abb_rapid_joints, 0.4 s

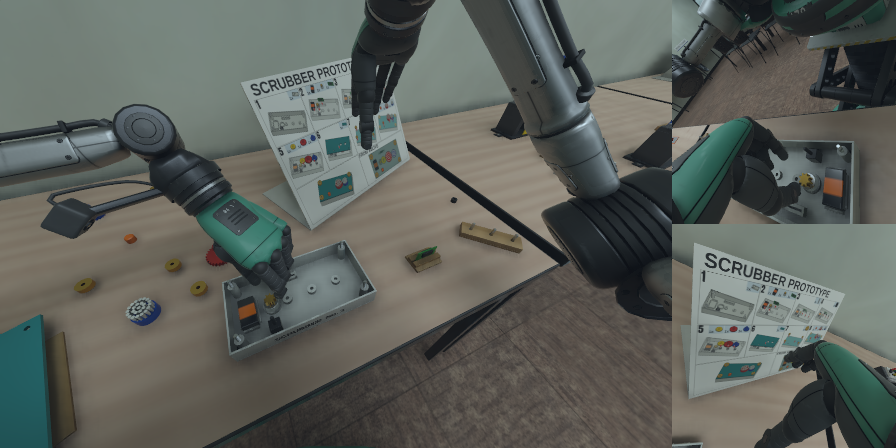R joints 99 16 -45 97 43 -114 50, 596 -41 232, 0 0 -100, 100 2 0, 96, tips 15 -12 123, 21 106 124, 4 106 125, -13 107 122, -28 104 102. L joints 122 60 -100 118 134 -70 -70, 407 103 74, -4 -6 -100, 49 87 -7, 18, tips 15 -24 124, 15 -70 125, 6 -43 74, -10 -40 66, -21 -39 60. Torso joints 92. Base. Head 0 26. Camera 243 0 372, 70 0 -72, 0 -100 0
T_ROB_R: MoveAbsJ [98.7,16.3,-44.6,97.4,42.8,-113.9,50.1], vmax, fine, tool0;
T_ROB_R: g_MoveTo 96.0;
T_ROB_R: Set_thumb [15.0,-12.0,123.1];
T_ROB_R: Set_index [21.1,105.6,124.2];
T_ROB_R: Set_middle [4.0,106.3,125.3];
T_ROB_R: Set_ring [-12.5,106.7,121.6];
T_ROB_R: Set_little [-28.1,104.4,102.2];
T_ROB_L: MoveAbsJ [122.1,59.7,-100.4,117.9,133.5,-69.8,-69.7], vmax, fine, tool0;
T_ROB_L: g_MoveTo 17.8;
T_ROB_L: Set_thumb [14.7,-23.6,124.2];
T_ROB_L: Set_index [15.2,-70.0,125.2];
T_ROB_L: Set_middle [5.9,-43.0,73.7];
T_ROB_L: Set_ring [-9.9,-40.1,65.8];
T_ROB_L: Set_little [-21.2,-38.8,59.7];
Set_torso [92.2];
Set_base [0.0,0.0,0.0];
Set_head [0.0,25.6];

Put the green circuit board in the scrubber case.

T_ROB_R: MoveAbsJ [101.7,35.1,-43.6,99.3,63.0,-102.4,32.2], vmax, fine, tool0;
T_ROB_R: Set_thumb [14.9,-12.0,123.1];
T_ROB_L: MoveAbsJ [129.0,58.4,-107.0,124.6,122.8,-49.4,-39.6], vmax, fine, tool0;
T_ROB_L: g_MoveTo 20.5;
T_ROB_L: Set_thumb [14.8,-22.1,124.2];
T_ROB_L: Set_index [15.0,-70.8,125.1];
T_ROB_L: Set_middle [5.7,-43.1,74.0];
T_ROB_L: Set_ring [-10.0,-40.6,65.6];
T_ROB_L: Set_little [-20.9,-38.7,59.8];
Set_base [-0.1,-0.1,0.0];
